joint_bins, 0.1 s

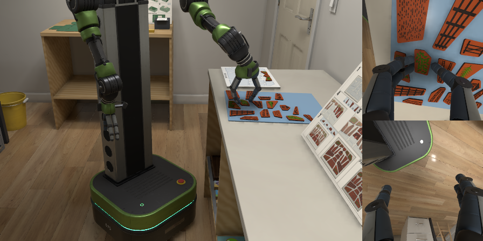R joints 1 -26 58 8 -63 13, 58 -218 650, 12 -9 -99, 94 -32 14, 126, tips 0 -75 146, 12 74 147, -12 74 147. L joints -22 7 71 -41 -69 -96, 506 120 844, 0 0 -100, 64 76 0, 34, tips 0 26 146, 12 -25 146, -12 -25 147. Torso joints 804. Base. Camera 1210 -949 1347, -63 64 -43, 71 70 1

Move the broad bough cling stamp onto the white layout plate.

128 128 128 128 128 128 255 128 128 128 128 128 128 128 128 128 128 128 128 128 128 128 68 128 128 128 128 128 128 128 128 128 128 128 128 128
